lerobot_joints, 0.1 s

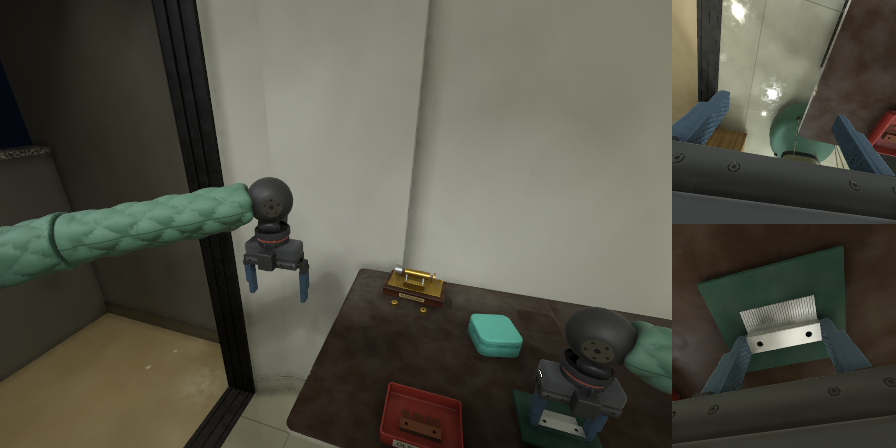R joints 76 61 -85 125 80 -87 67, 615 -267 773, 0 0 -100, -5 -100 0, 73. L joints 89 63 -81 122 93 -97 59, 644 301 935, 0 0 -100, 0 -100 0, 110. Torso joints 534. Camera 150 26 1330, 88 26 -39, 28 -96 0
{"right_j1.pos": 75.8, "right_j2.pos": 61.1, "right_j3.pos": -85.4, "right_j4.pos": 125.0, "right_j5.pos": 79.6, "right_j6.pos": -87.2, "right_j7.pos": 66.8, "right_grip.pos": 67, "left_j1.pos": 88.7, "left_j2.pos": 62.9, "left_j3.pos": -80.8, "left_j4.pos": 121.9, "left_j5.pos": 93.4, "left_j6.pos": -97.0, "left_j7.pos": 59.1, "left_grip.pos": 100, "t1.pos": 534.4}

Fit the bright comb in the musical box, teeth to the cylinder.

{"right_j1.pos": 76.6, "right_j2.pos": 61.2, "right_j3.pos": -85.2, "right_j4.pos": 125.1, "right_j5.pos": 80.4, "right_j6.pos": -87.8, "right_j7.pos": 66.8, "right_grip.pos": 58, "left_j1.pos": 88.7, "left_j2.pos": 62.9, "left_j3.pos": -80.8, "left_j4.pos": 121.9, "left_j5.pos": 93.4, "left_j6.pos": -97.0, "left_j7.pos": 59.1, "left_grip.pos": 100, "t1.pos": 534.4}
